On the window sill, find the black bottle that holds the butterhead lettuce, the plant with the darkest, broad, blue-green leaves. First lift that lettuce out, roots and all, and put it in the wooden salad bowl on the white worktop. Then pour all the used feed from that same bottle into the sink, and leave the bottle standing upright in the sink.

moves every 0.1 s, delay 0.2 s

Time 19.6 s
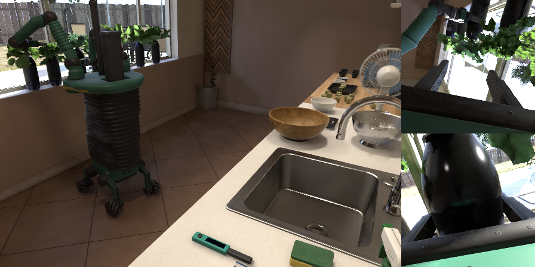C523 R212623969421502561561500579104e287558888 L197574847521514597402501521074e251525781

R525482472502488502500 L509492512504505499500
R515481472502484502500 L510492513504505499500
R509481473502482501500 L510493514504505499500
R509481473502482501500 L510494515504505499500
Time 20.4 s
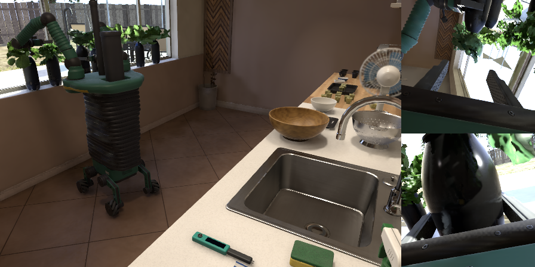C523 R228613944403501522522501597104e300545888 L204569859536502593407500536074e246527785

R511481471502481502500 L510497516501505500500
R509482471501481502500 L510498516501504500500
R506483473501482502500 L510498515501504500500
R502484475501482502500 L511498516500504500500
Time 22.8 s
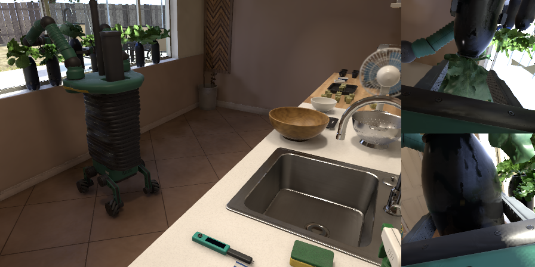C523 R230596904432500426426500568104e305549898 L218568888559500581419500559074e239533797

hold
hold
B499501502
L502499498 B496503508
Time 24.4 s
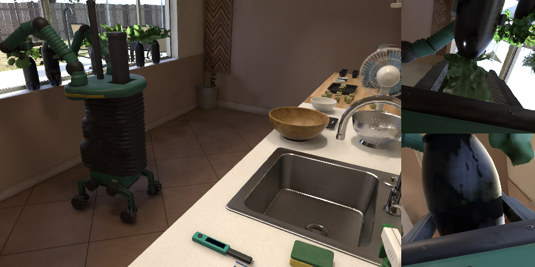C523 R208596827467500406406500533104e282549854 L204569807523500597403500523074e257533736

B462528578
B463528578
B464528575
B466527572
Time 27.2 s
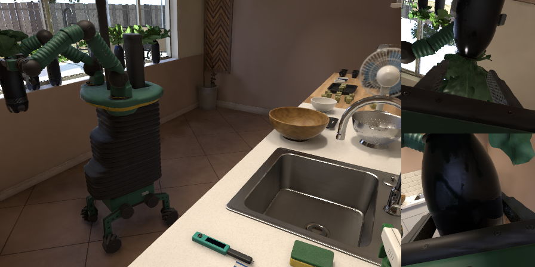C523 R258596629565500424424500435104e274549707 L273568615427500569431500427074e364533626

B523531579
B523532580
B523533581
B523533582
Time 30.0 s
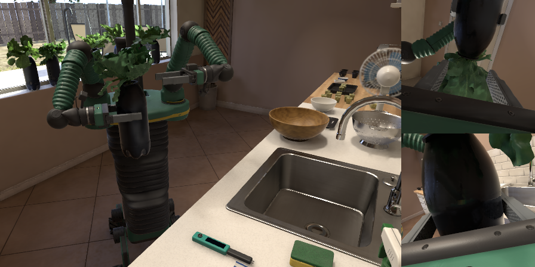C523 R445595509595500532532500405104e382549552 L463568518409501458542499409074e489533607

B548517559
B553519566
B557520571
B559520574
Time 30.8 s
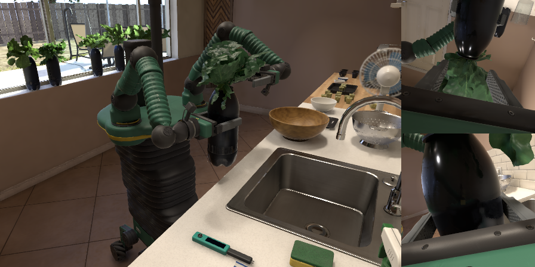C523 R530596497575500566566500425104e450549514 L543569512433500426574500433074e529533605

B548517560
B542514552
B534511542
B525508532
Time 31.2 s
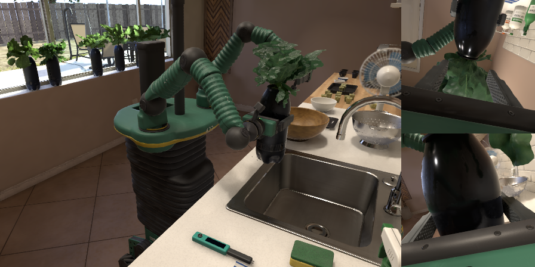C523 R572596505560500580580500440104e491549505 L582569523449500414586500449074e550533611

B516505521
B507502509
hold
hold
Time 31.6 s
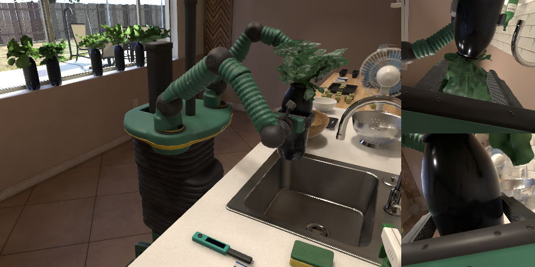C523 R589596512553500585585500447104e512549504 L598569530456500410590500456074e559533615

hold
hold
hold
hold
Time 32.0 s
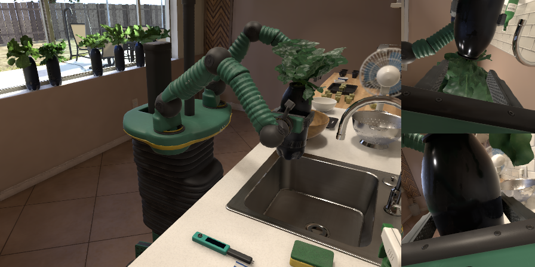C523 R588596511553500585585500447104e513549504 L596568529456500410590500456074e559533615

hold
hold
hold
hold
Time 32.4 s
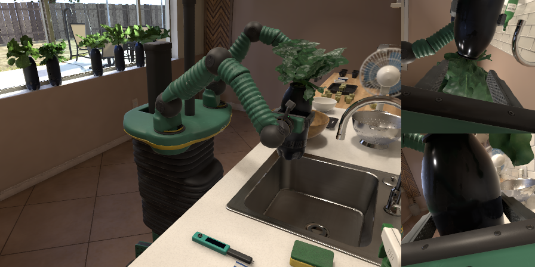C523 R588596511553500585585500447104e513549504 L597568530456500410590500456074e560533615

L495498492500503500500
L491497482500506500500
L488497475500508500500
L487498472500509500500
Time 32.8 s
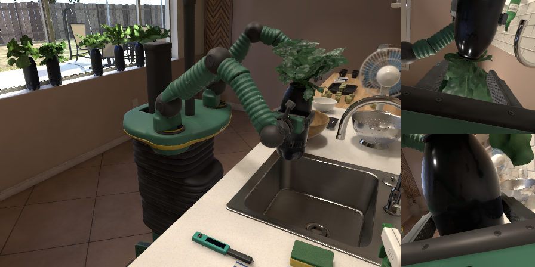C523 R588596511553500585585500447104e513549504 L595568527454500411589500454074e560533614

L487497473500508500500
L487497477499506500500
L487497482499503500500
L488498485500501500500
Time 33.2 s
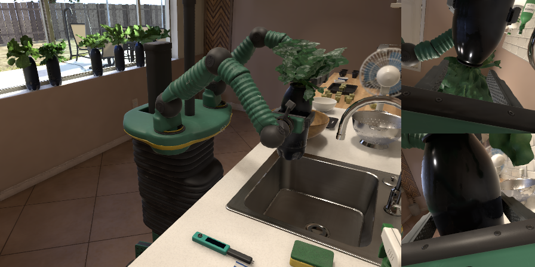C523 R588596511553500585585500447104e513549504 L591568515443500418582500443074e565538608

L489498487
L488498488
L488498488
L489498488
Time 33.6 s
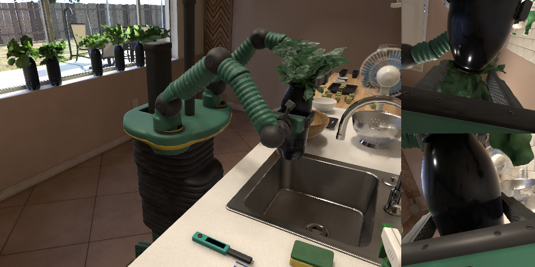C523 R588596511553500585585500447104e513549504 L586568508441500419581500441074e566540605

L489498488
L490498490
L493497494
R499497502500500500490
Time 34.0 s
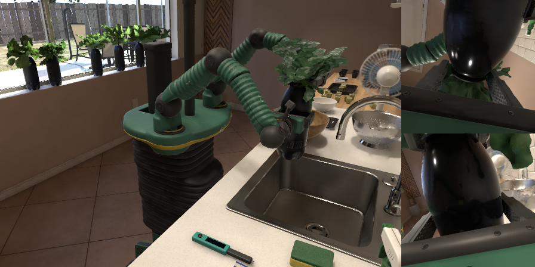C523 R588596511553500585585500447102e513549503 L582568502441500419581500441074e564539603

R499497502500500500490 L498498502
R499497502499500500490 L498498502500500500494
L498498502
hold
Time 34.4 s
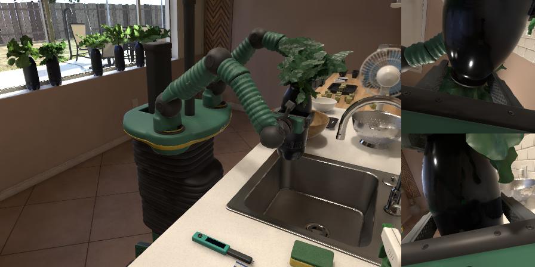C523 R588596511553500585585500447102e513549503 L581568501441500419581500441074e564539602

L498499502499501500494
hold
L498498501500500500494
hold
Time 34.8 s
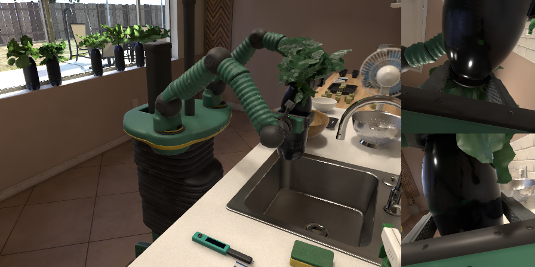C523 R588596511553500585585500447102e513549504 L581568501441500419581500441063e564539602

R498496502 L497498502
hold
hold
hold
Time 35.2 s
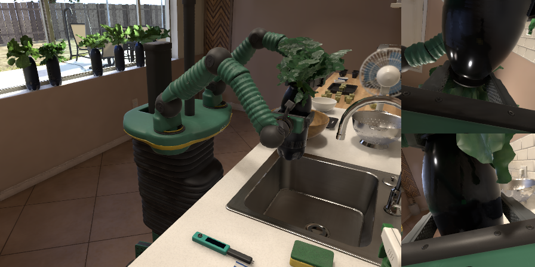C523 R588596511553500585585500447102e513549504 L581568501441500419581500441063e564539602

R499498502 L498492500
R499500502e499503495 L497485498
R499501502e498504493 L496480498
R498501501500500500500e499504493 L496479498
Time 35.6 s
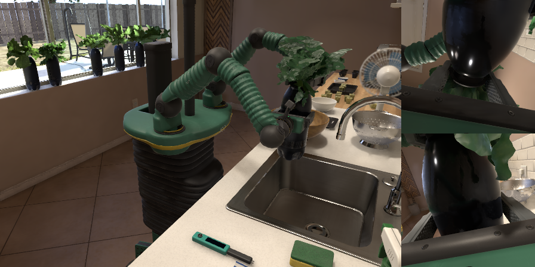C523 R588596511553500585585500447102e513549504 L581566500441500419581500441063e564539602

R498502501e501504495 L495473497
R498504501 L495467495
R498505502 L494462494
R499505502 L494459493
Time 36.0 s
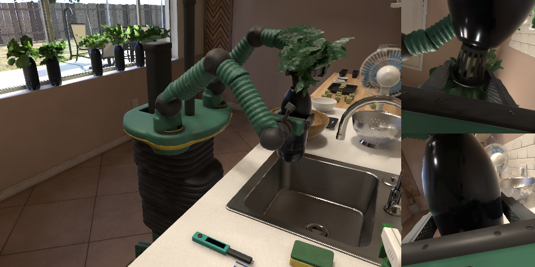C523 R588598511553500585585500447102e512549502 L580556498441500419581500441063e561537602

R499506502 L494457493
R498506501 L494457494
R498506501 L493457494
R499506502 L493457493
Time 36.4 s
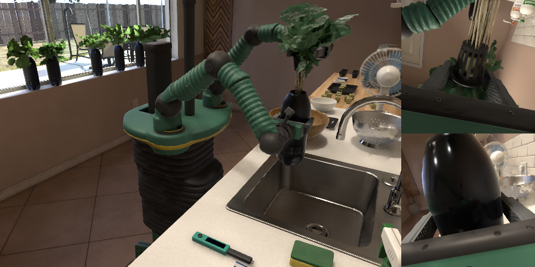C523 R588602511553500585585500447102e513551501 L578540495441501419581500441063e559536602

R499506502 L494458493
R499506502 L494459493
R499505501 L495462494
R499503501 L495467496
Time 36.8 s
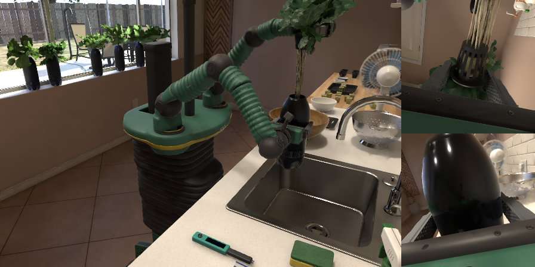C523 R588606511553500585585500447102e514553500 L576522491441501420580500441063e559537599

L496480499
R498498502 L497492501
hold
hold
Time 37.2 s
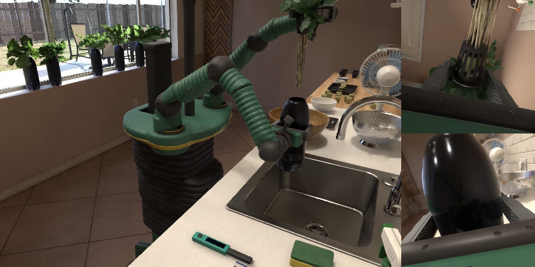C523 R588608511553500585585500447102e515555499 L574512488441500419581500441063e561541593

hold
hold
L499498503
R499497502 L499498504
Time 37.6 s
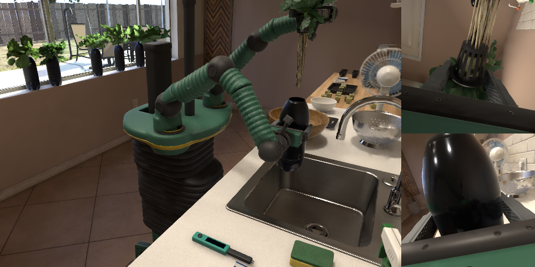C523 R588608511553500585585500447102e515555499 L574512489441500419581500441063e561541593

hold
hold
hold
L503498512498499497500
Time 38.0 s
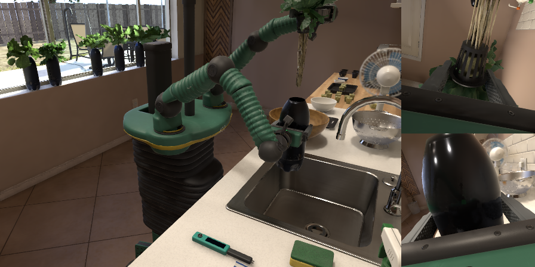C523 R588608511553500585585500447102e515555499 L575512489441500419581500441063e561541593

L510498522497498494500
L518497534496497491500
L523497542494497489500
L525500546493496487500
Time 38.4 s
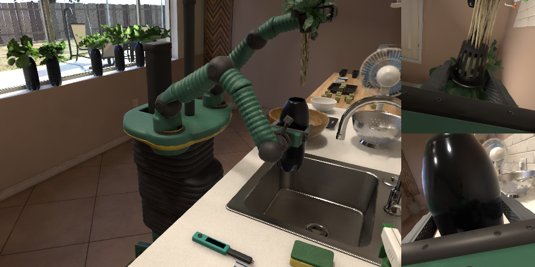C523 R588608511553500585585500447102e515555499 L578512494443501418582494443063e561539597

L525502546493496485500
L521507542494496484500e498494516
L518511538495497484500e496494513
L515514534495497483500e496494514
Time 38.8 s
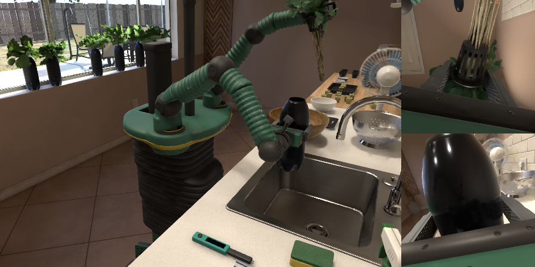C523 R588608511553500585585500447102e515555499 L590512513449503414582471450063e560535607

L514515533495496483500e495495514
R500498499500503500500 L514516533495496483500e495496513
R501498497500507500500 L514516533496496483500
R501499495500510500500 L514515533496496483500
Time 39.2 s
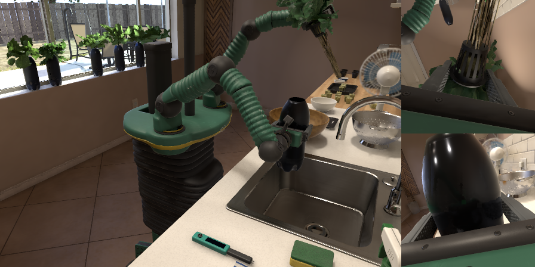C523 R588608511553501584584500447102e515555499 L598519527455508411574448458063e556531614

R502499495500510500500 L514515533495497483500
R502499494500510500500 L515515532495497483500
R502499494500510500500 L515515532495496483500
R502499494500510500500 L514515532495496483500
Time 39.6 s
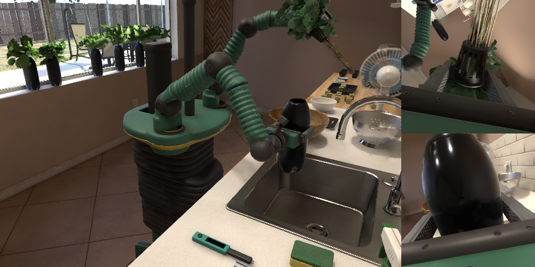C523 R590609509565500576576500435102e513552500 L605527541463512408560427467063e553529620

R501500495500510500500 L513515532496496483500
R501499494501510500500 L514517531496497483500
R502499494501510500500 L514520530497497483500
R502500494500510500500 L514525528498497483500
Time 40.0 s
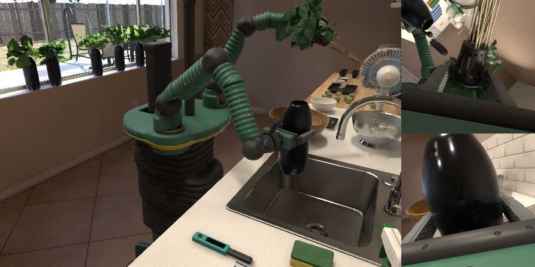C523 R591610506576500565565499424102e511549501 L612534554472513405541412476063e552528624

R502499494500510500500 L512528526499498483500
R501499494500510500500 L511530525500498483500
R501499494500510500500 L512531525500497482500
R501499494501510500500 L512531525500497482500
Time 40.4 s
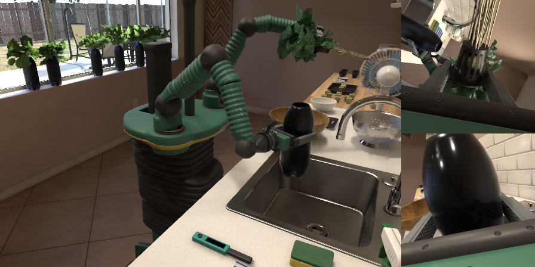C523 R593611502586500552552500414102e509546503 L619546566480516403517403480063e554529627

R501500493501510501500 L512531525500498482500
R501499493500510500500 L512531525500498483500
R500499493500510500500 L512531524500497483500
R500499494500510500500 L512531524500497482500
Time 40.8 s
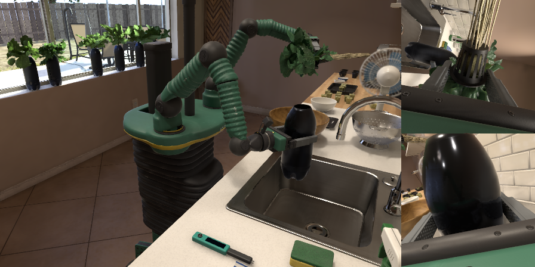C523 R594613499593500538538500407102e508544504 L625561577488520403491402481063e556530631

R500500493500510500500 L511533523500498482500
R501499493501510500500 L509538519500498483500
R501499493501510500500 L506544513501498484500
R500499493500510500500 L503546507502498487500
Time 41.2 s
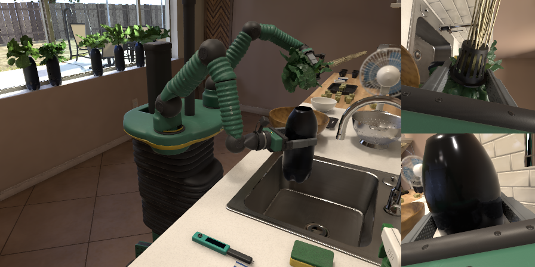C523 R595614496597500523523499403102e508542506 L631576587497521402465408481063e560533634

R499499493500511500500 L499545502502499490500
R499499493501510499500 L498538500501499493500e514511500
R500500493501510499500 L498531500501499496500
R500500492501510500500 L498525500
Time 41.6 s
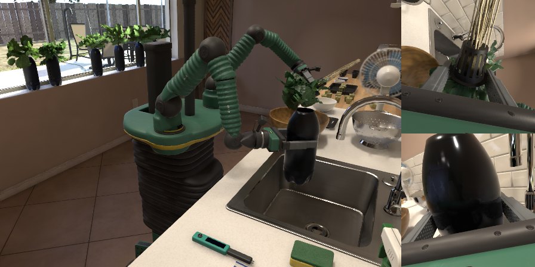C523 R596614493600500507507499400102e508541509 L633596589504522402450416479063e566538637

R499499493501510500500 L497519500
R499499494500510500500 L497509500
R499499493500510500500
R499498493501509499500 L498498500
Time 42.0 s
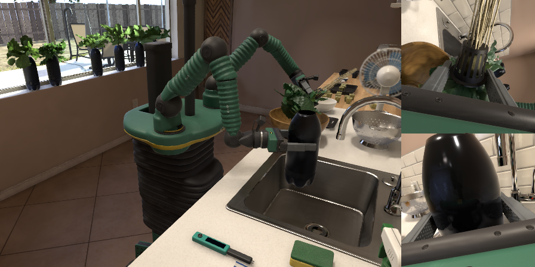C523 R597616489600500491491500400102e509541511 L633607589505522403448417478063e570542637

R499498495501507499500
R498498498500504500500
hold
R498497500
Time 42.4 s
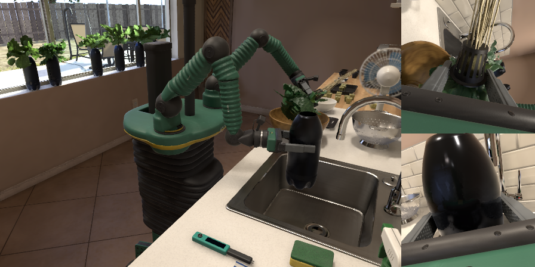C523 R597616487598500479479500402102e511541513 L633607589505523403448418478063e571542637

hold
hold
hold
hold
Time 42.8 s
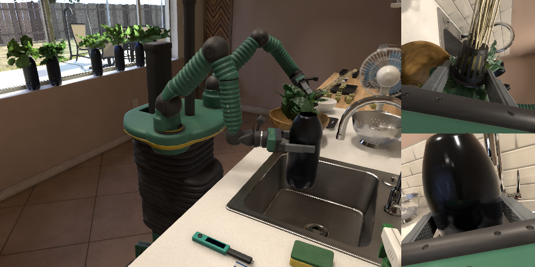C523 R597616487598500479479500402102e511541513 L633607589505523403448417478063e571542637

L497497499
hold
L498497499
hold
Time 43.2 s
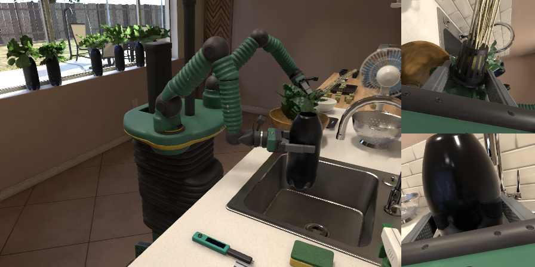C523 R597616487598500479479500402102e511541513 L633607589505523403448417478063e571542637

hold
hold
L498500501
L499502502
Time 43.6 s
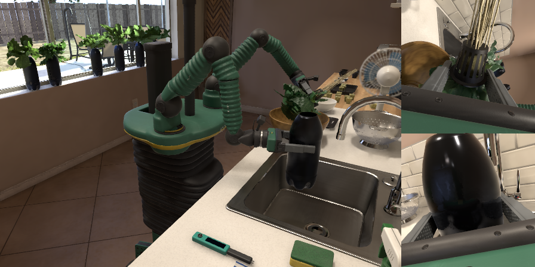C523 R597616487598500479479500402102e511541513 L633607589505523403448417478063e571542637

L499503503
L499503503
L499503503
L499503503
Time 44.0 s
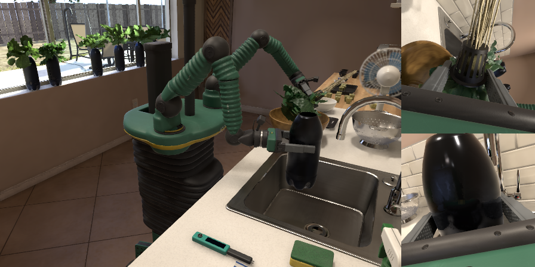C523 R597616487598500479479500402102e511541513 L633609589505523403448417478063e572543638

L499503502
L499502502
L499502502
L499503503
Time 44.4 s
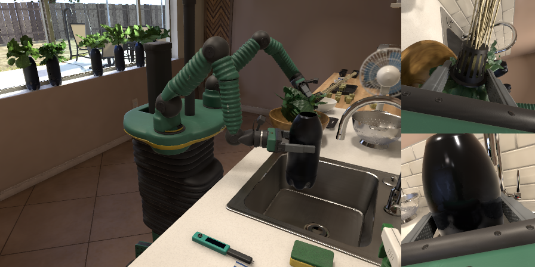C523 R597616487598500479479500402102e511541513 L634612590505523403448417478063e573544639

L499503503
L499502502
L499502502
L499503502
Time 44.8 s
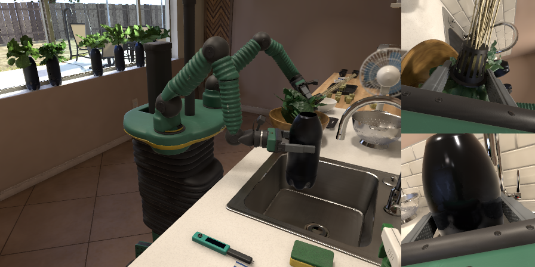C523 R597616487598500479479500402102e511541513 L634614592505523403448417478063e574546639

L498503502
L498503502
L498503501
L498503501
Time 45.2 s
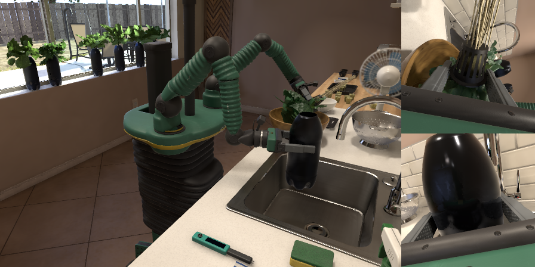C523 R597616487598500479479500402102e511541513 L634616592505523403448418478063e576547640

L498503500
L498502500
L498502500
L498501500
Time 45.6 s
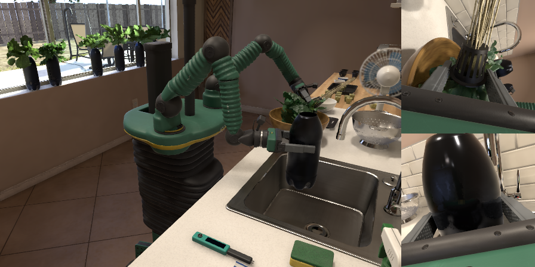C523 R597616487598500479479500402102e511541513 L635618592505523403448417478063e577549640

L498500500
L498499501
hold
L497498500
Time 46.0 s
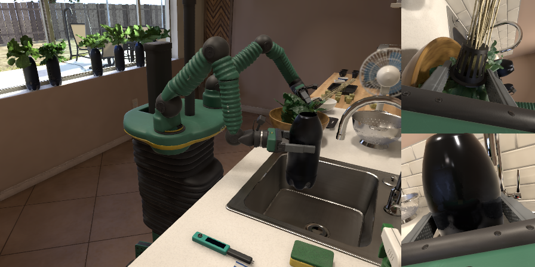C523 R597616487598500479479500402102e511541513 L635619592505523403448417478063e577549641

L497498500
L497498500500501500510
hold
L498498501500500500500
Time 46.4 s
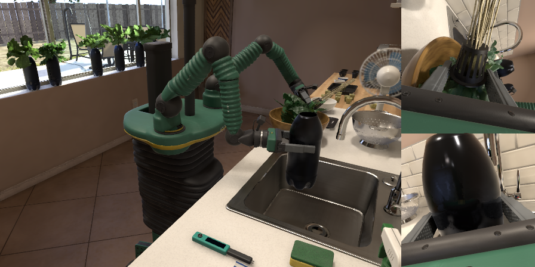C523 R597616487598500479479500402102e511541513 L635620592505522403448418478063e577550641

L498497500
hold
hold
hold
